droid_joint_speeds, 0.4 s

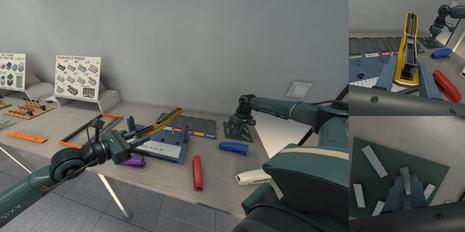R joints 87 84 -102 72 -85 76 1, 378 -615 877, -2 1 -100, 24 97 1, 12. L joints 58 31 -69 113 -111 24 -4, 440 -100 1043, 25 -95 -20, -97 -26 0, 34. Torso joints 394. Base. Camera 107 -44 1341, 72 -41 -55, -49 -87 0

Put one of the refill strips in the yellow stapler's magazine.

[0.20, 0.07, 0.19, 0.43, -0.17, 0.41, -0.07, 0.93, 0.00, 0.00, 0.00, 0.00, 0.00, 0.00, 0.00, 0.82, 0.000, 0.000, 0.000, 0.000]
